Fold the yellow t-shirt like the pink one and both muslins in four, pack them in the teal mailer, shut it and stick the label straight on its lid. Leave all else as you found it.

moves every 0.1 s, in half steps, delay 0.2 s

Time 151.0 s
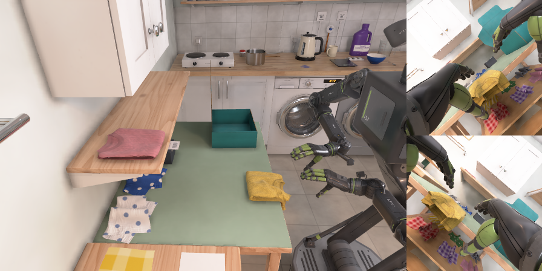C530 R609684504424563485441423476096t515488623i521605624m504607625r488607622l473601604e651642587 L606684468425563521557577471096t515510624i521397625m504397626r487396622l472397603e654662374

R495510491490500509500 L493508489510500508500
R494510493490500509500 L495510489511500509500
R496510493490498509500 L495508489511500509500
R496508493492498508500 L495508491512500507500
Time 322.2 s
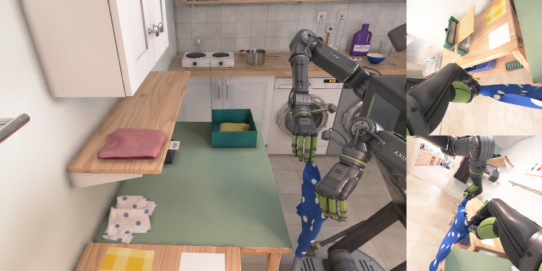C530 R584625432499587450479451415000t515540624i521551626m504548625r487546622l472549609e602557540 L579628378514597482589496545000t516457624i522447627m505457624r488453622l472451610e629587329

hold
hold
hold
hold
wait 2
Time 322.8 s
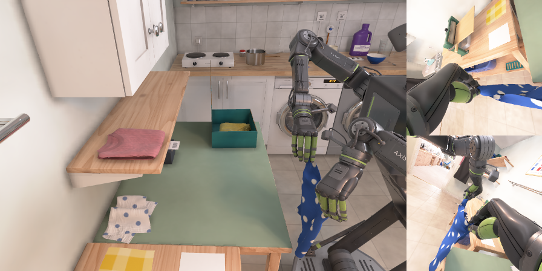C530 R584625432499587450479451415000t515540624i521551626m504548625r487546622l472549609e602557540 L579628378514597482589496545000t516457624i522447627m505457624r488453622l472451610e629587329

hold
hold
R502512501 L501512498500502500500
R502528501499502502500 L502526491
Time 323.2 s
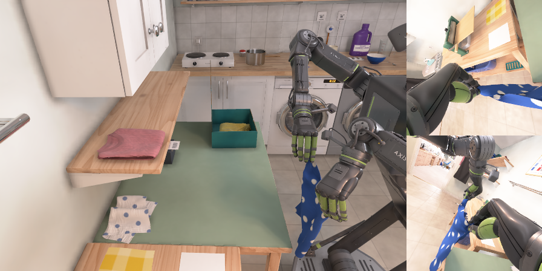C530 R584625432499587450479451415000t515540624i521551626m504548625r487546622l472549609e602557540 L579628378514597482589496545000t516457624i522447627m505457624r488453622l472451610e629587329

R502536501 L503532487502504499500
R504534499 L503530487502504501500
R502534501 L502530491501504502500
R499532504e484526494 L499528498500504500500
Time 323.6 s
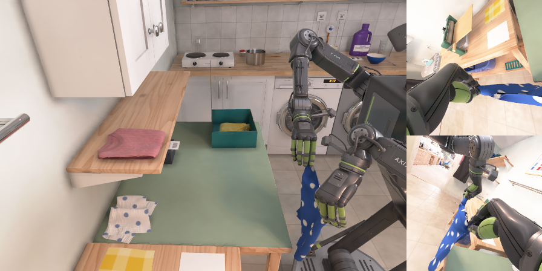C530 R584630432498586450479450416000t515540624i521551626m504548625r487546622l472549609e600556536 L579632376514597482590495543000t516457624i522447627m505457624r488453622l472451610e632589328

R497532505e482536503 L498530501
R495532503e483534498 L496530501500504500500
R494532502e484530496 L494528502
R494528502e485538506 L494526502500504500500
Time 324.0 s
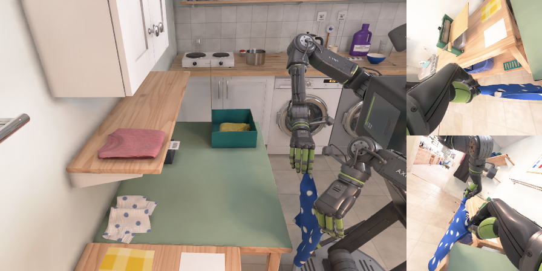C530 R584638432498586450479450416000t515540624i521551626m504548625r487546622l472549609e597561534 L578640375513598483591495541000t516457624i522447627m505457624r488453622l472451610e634592327

R484518502e488550524 L484516502502504501500
R472506505e492554533 L472506505503504503500
R467502507e495558535 L469500506503506505500
R465502507e496550524 L468500505503506505500
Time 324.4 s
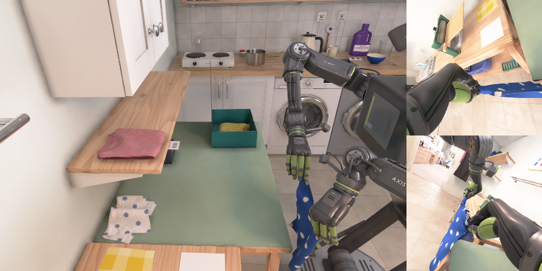C530 R581644431498586449479450416000t515540624i521551626m504548625r487546622l472549609e594569536 L576645374513598483592495538000t516457624i522447627m505457624r488453622l472451610e634593327

R466502505500502500500e496494486 L468500503503504503500
R468500505e497464466 L469500502501504504500
R469498502e497474472 L469500502502506506500
R473502507e497488480 L471500506503506505500
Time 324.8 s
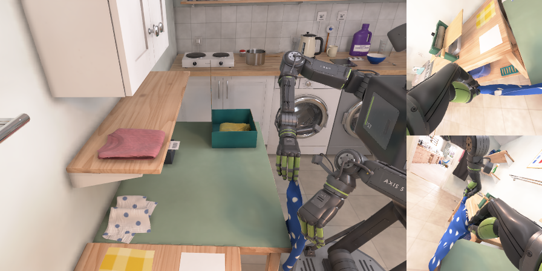C530 R573645432498586449479450416000t515540624i521551626m504548625r487546622l472549609e593576540 L568646375509598485594496534000t516457624i522447627m505457624r488453622l472451610e631593328

R480500520e501492496 L479498520503506503500
R488500532e506498515 L490498532503506503500
R494500539e508502523 L495498536503508503500
R494500539e508502523 L495498536502508501500
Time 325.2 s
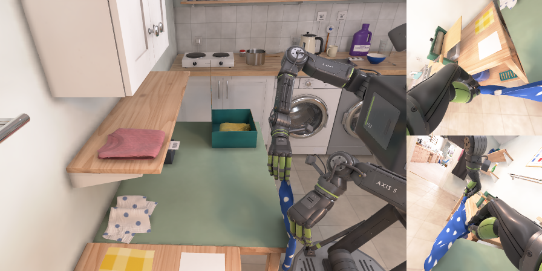C530 R567645434498586450479450416000t515540624i521551626m504548625r487546622l472549609e593572536 L561646377506599486595498530000t516457624i522447627m505457624r488453622l472451610e628593329

R495500535e508502521 L495498535502506501500
R493500535e507504519 L493500535505506503500
R493502535e510500522 L490500534505508503500
R490500534e507506517 L490500534502510501500
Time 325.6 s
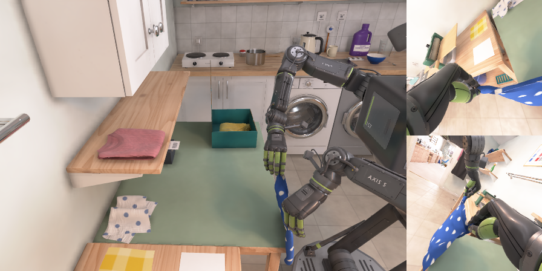C530 R565646442497586449479450416000t515540624i521551626m504548625r487546622l472549609e595572542 L560647384504599488597499525000t516457624i522447627m505457624r488453622l472451610e624593331

R486500533e507504517 L489500534503508503500
R486502533e506504515 L486500533505508503500
R487502535e506506515 L486500531505510503500
R488502532502498501500e506508515 L489500530503510503500
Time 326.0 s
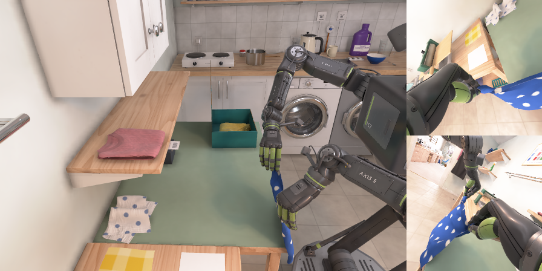C530 R562646449497586449479450416000t515540624i521551626m504548625r487546622l472549609e597573546 L557647392502600491598500519000t516457624i522447627m505457624r488453622l472451610e619593334

R493500521e505504511 L495500518
R500498506500500500500e500502500
Re499498498 L502498501
hold
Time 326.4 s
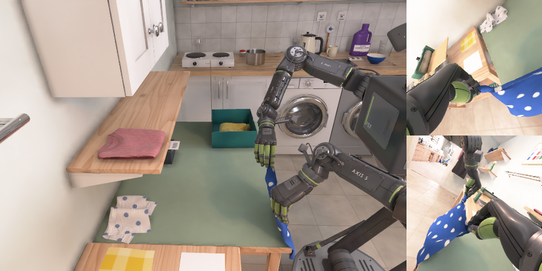C530 R559647455498587450480451415000t515540624i521551626m504548625r487546622l472549609e599574550 L554648397499600493599501513000t516457624i522447627m505457624r488453622l472451610e616593336

hold
hold
hold
hold
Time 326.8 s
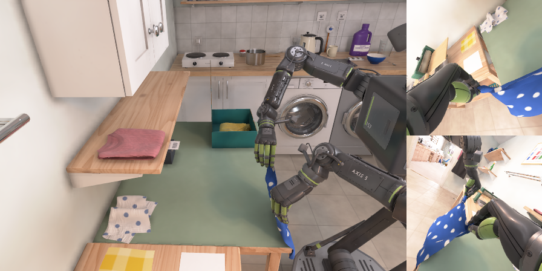C530 R559647454498587450479451416000t515540624i521551626m504548625r487546622l472549609e599574550 L554648397499600493599502514000t516457624i522447627m505457624r488453622l472451610e616593336

R501498504 L501498504
R498500515 L497498513502502499500
R495500526e506510515 L494500524502504499500
R492500531e508514521 L494500531502506499500
R492500533e507514519 L494500533502506499500
R494500531e509510518 L491500529502506499500
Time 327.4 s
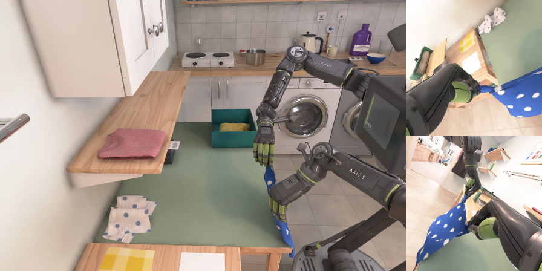C530 R559647457498587450479451415000t515540624i521551626m504548625r487546622l472549609e599575551 L553648400500600494599501512000t516457624i522447627m505457624r488453622l472451610e614593337

R491502529e509514518 L491500527504506499500
R486502525e503518512 L487500522504506501500
R482504519e499516504 L482504519
R477504515e495512497 L477506515502504501500
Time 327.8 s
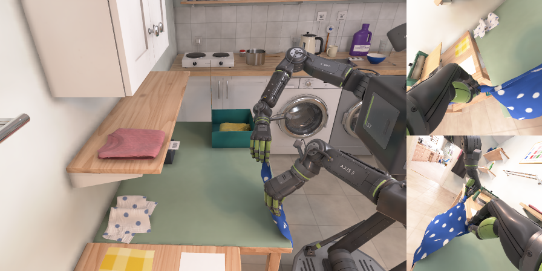C530 R556648463498586450479450416000t515540624i521551626m504548625r487546622l472549609e601578556 L551649406501600496600500508000t516457624i522447627m505457624r488453622l472451610e610593340

R475506513e492516494 L475506513
R474504511e493520496 L473506509502504499500
R476506513 L476506511502504499500
R476506513 L476504511502504501500
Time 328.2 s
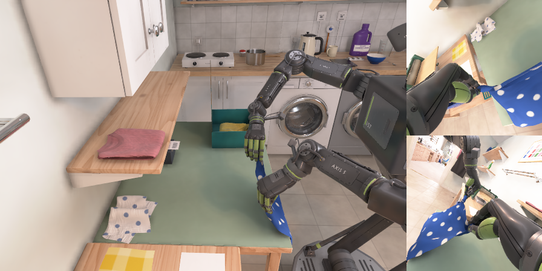C530 R551649467498586450479450416000t515540624i521551626m504548625r487546622l472549609e601581556 L546650410500600498600500505000t516457624i522447627m505457624r488453622l472451610e606594343

R476506511 L476506511502504501500
R475508507e488520487 L475508507
R476512502e486528485 L475512500502502499500
R475514500e485526481 L477514498500504500500
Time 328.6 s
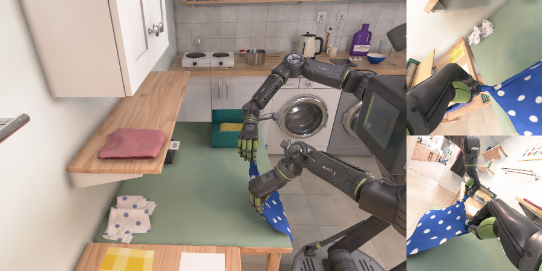C530 R545651469498586450480450416000t515540624i521551626m504548625r487546622l472549609e599584554 L540652412500600500600500501000t516457624i522447627m505457624r488453622l472451610e604595346

R475512500e484524479 L475512500
R477512500 L475512500501502502500
R477512500 L475512500501504502500
R475512500 L477512498
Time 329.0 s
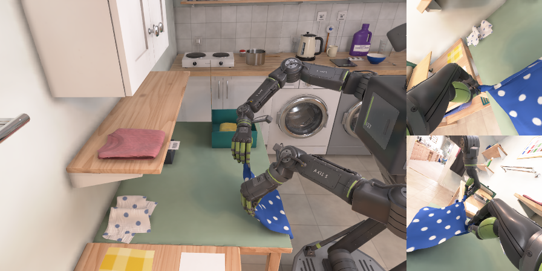C530 R539654469498586450480450416000t515540624i521551626m504548625r487546622l472549609e597589551 L534655412500600500600500500000t516457624i522447627m505457624r488453622l472451610e602597348

R475512500 L477512498500502500500e486500516
R475512500 L475512499500502500500
R477512500 L477510500
R488506501 L488506501500502500500
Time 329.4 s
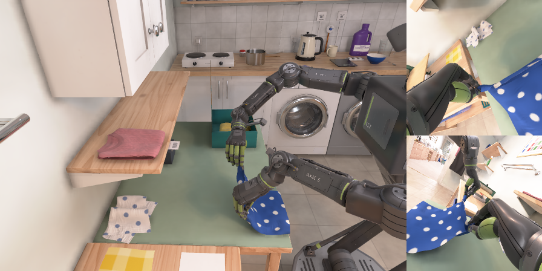C530 R533658469498586450480450416000t515540624i521551626m504548625r487546622l472549609e594593547 L528658412500600500600500497000t516457624i522447627m505457624r488453622l472451610e600598350

hold
R504496501500502500500
hold
R502498501500500500500
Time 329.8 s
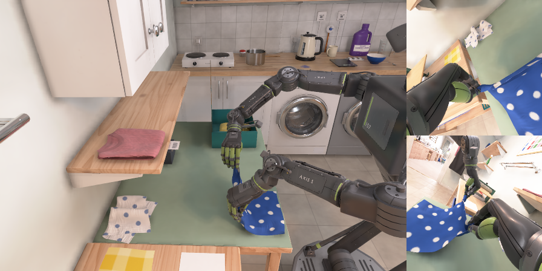C530 R530659469498586450480450416000t515540624i521551626m504548625r487546622l472549609e592595544 L524660412501600500600499496000t516457624i522447627m505457624r488453622l472451610e598598352

hold
hold
hold
hold
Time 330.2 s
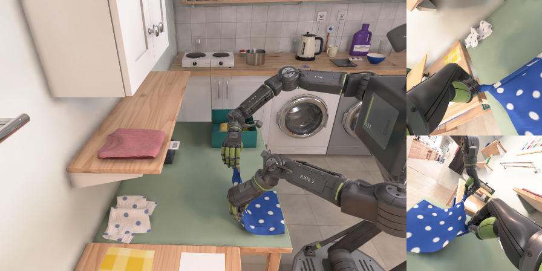C530 R530659469498586450479451416000t515540624i521551626m504548625r487546622l472549609e592595544 L525660412500600500600500496000t516457624i522447627m505457624r488453622l472451610e598598352

R516476498 L514478498500496500500
R526454495 L526456495500492500500
R529444494 L529446494501490502500
R531446494 L529448494501490502500
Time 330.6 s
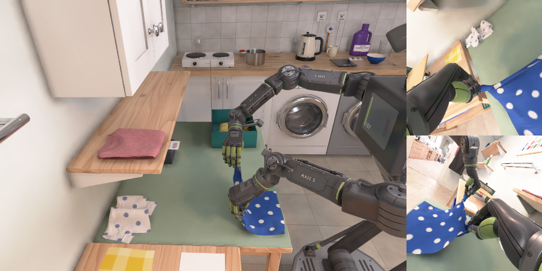C530 R531657468498586450479451416000t515540624i521551626m504548625r487546622l472549609e593594545 L526657411500600500600500498000t516457624i522447627m505457624r488453622l472451610e599598351

R531448494 L529450494500490500500
R529448494499498498500 L528450495499490498500
R529450492 L529452494498492499500
R533452491 L531452492498490501500e510474491
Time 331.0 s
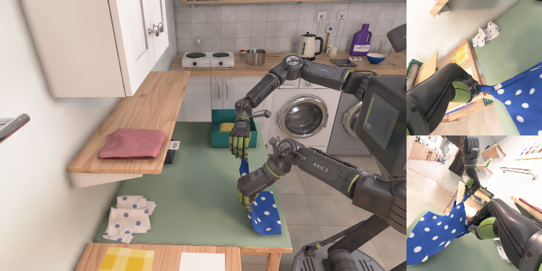C530 R538645467498587450479451416000t515540624i521551626m504548625r487546622l472549609e597585550 L532647410500600500600500506000t516457624i522447627m505457624r488453622l472451610e602594348

R538458488 L538458488498490499500
R543460482 L541462485495490497500
R544466480 L543466482493490496500
R544466480 L543466482495490495500
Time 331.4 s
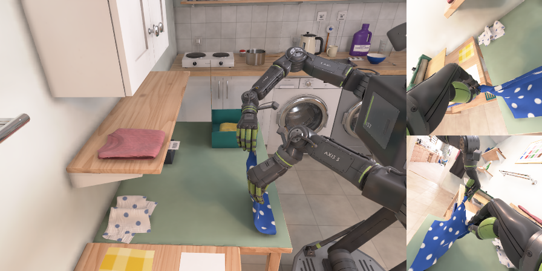C530 R545636465499587450479451415000t515540624i521551626m504548625r487546622l472549609e600576553 L540637408500600499599500513000t516457624i522447627m505457624r488453622l472451610e604589345

R545466482 L543466482495490495500
R545464482 L545466482495490495500
R545464482 L543466484495490495500
R544466480 L543466482493490496500
